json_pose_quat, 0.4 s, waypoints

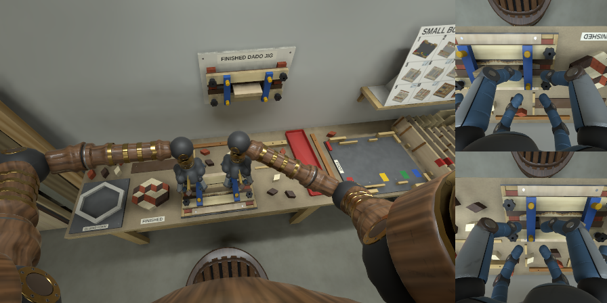R 498 -101 150, 0 0 -100, 70 71 0, 60, tips 0 -40 179, 40 0 179, 0 40 179, -40 0 179. L 498 100 150, 0 0 -100, -71 71 0, 59, tips 0 40 178, 39 0 179, 0 -39 179, -39 0 179. Base. Camera 109 -13 974, 55 -7 -83, -13 -99 0
{"right": {"position": [0.498, -0.101, 0.150], "rotation": [0.002, -0.380, -0.925, 0.000], "gripper": 0.060, "thumb": [0.000, -0.040, 0.179], "index": [0.040, 0.000, 0.179], "middle": [0.000, 0.040, 0.179], "ring": [-0.040, 0.000, 0.179]}, "left": {"position": [0.498, 0.100, 0.150], "rotation": [0.000, -0.383, 0.924, 0.001], "gripper": 0.059, "thumb": [0.000, 0.040, 0.178], "index": [0.039, 0.000, 0.179], "middle": [0.000, -0.039, 0.179], "ring": [-0.039, 0.000, 0.179]}, "base": [0.000, 0.000, 0.000]}

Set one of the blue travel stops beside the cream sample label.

{"right": {"position": [0.498, -0.099, 0.150], "rotation": [0.001, -0.380, -0.925, 0.002], "index": [0.039, 0.000, 0.179], "middle": [0.000, 0.039, 0.179], "ring": [-0.039, 0.000, 0.179]}, "left": {"position": [0.497, 0.101, 0.150], "rotation": [0.000, -0.383, 0.924, -0.001], "index": [0.040, 0.000, 0.179], "middle": [0.000, -0.040, 0.179], "ring": [-0.040, 0.000, 0.179]}, "base": [0.006, -0.017, 0.008]}
